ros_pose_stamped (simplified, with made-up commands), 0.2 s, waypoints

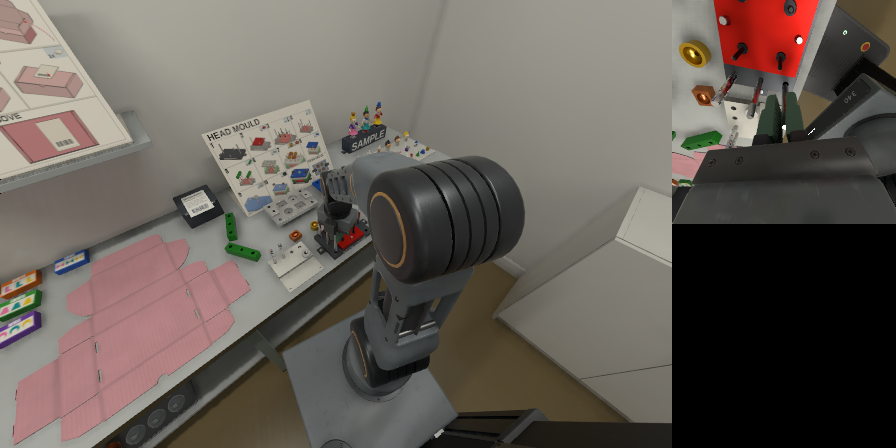R 372 -56 93, 1 0 -100, -81 -59 0, 9. Base. Head -27 49. Camera 9 131 611, 58 -30 -76, -45 -89 0
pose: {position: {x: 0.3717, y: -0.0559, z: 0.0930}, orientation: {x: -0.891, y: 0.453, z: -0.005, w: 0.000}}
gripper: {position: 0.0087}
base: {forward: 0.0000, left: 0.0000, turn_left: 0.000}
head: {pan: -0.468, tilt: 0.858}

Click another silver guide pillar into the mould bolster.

pose: {position: {x: 0.3717, y: -0.0558, z: 0.0898}, orientation: {x: -0.891, y: 0.453, z: -0.005, w: -0.004}}
gripper: {position: 0.0000}
